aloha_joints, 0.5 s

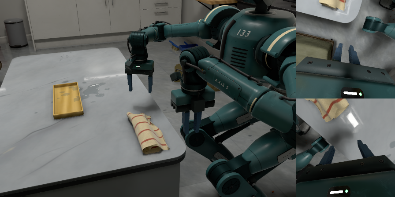R joints 75 48 -74 113 82 -98 -1, 417 -187 88, 0 0 -100, 90 -43 0, 72. L joints 76 60 -66 126 92 -104 -23, 358 234 139, 0 -1 -100, -100 -3 0, 21. Torso joints 72. Base. Camera 638 896 589, -20 -87 -44, -97 24 -2
[1.326, 1.052, -1.145, 2.202, 1.604, -1.811, -0.407, 0.19, 1.306, 0.833, -1.287, 1.978, 1.439, -1.714, -0.014, 0.65, 0.072, 0.000, 0.000, 0.000]

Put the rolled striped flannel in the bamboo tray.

[1.328, 1.050, -1.146, 2.199, 1.606, -1.816, -0.408, 0.19, 1.305, 0.831, -1.289, 1.979, 1.436, -1.714, -0.015, 0.71, 0.072, 0.000, -0.001, 0.008]
